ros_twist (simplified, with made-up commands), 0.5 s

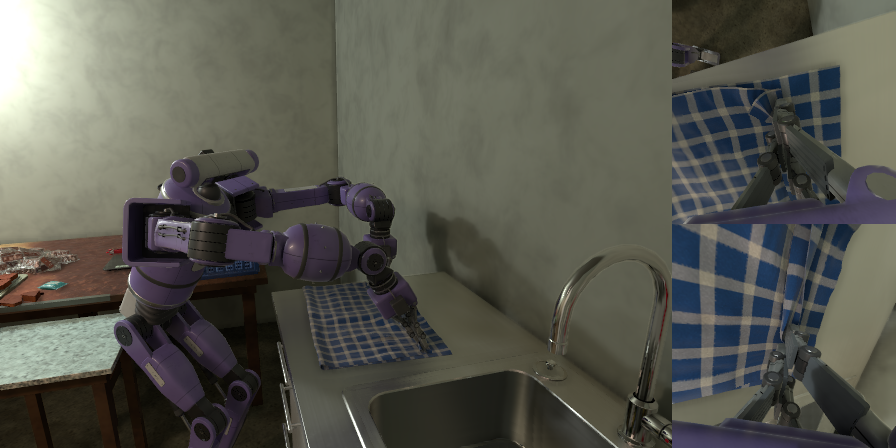R 802 -132 934, 42 26 -87, 74 46 50, 0. L 632 149 931, 0 -1 -100, 85 53 -1, 0. Camera 942 -1040 1463, -35 90 -26, 94 35 -2

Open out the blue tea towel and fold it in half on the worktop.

right_twist: {linear: {x: 0.008, y: -0.010, z: 0.000}, angular: {x: 0.00, y: 0.00, z: 0.00}}
right_gripper: {position: 0.000}
left_twist: {linear: {x: 0.000, y: 0.000, z: 0.000}, angular: {x: 0.00, y: 0.00, z: 0.00}}
left_gripper: {position: 0.000}
